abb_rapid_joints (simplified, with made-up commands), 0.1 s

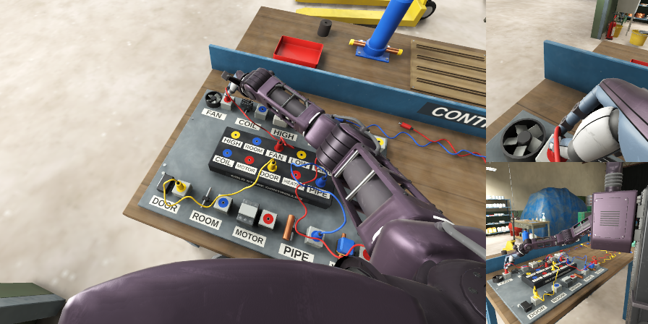R joints 55 11 -63 59 33 -39 74, 657 47 78, 12 57 -81, 98 -20 1, 0, tips 14 29 104, 15 43 105, 6 38 53, -8 35 47, -18 35 43. Torso joints 726. Base. Head 0 62. Camera 113 -2 608, 47 0 -88, 0 -100 0
MoveAbsJ [54.6,11.0,-63.2,59.0,32.9,-39.1,73.8], v10, fine, tool0;
g_MoveTo 0.0;
Set_thumb [14.2,28.7,104.3];
Set_index [15.1,43.4,105.4];
Set_middle [5.7,37.7,52.7];
Set_ring [-8.4,35.4,46.8];
Set_little [-18.3,35.3,42.8];
Set_torso [726.2];
Set_base [0.0,0.0,0.0];
Set_head [0.0,62.1];

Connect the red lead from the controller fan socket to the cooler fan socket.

MoveAbsJ [54.3,10.4,-63.5,57.3,33.1,-38.4,73.2], v80, fine, tool0;
Set_thumb [13.6,38.4,101.1];
Set_index [16.0,33.2,101.4];
Set_middle [5.7,37.7,52.6];
Set_ring [-8.8,34.8,47.6];
Set_little [-18.0,35.3,42.6];
Set_base [0.0,-0.1,0.0];
Set_head [0.1,62.0];
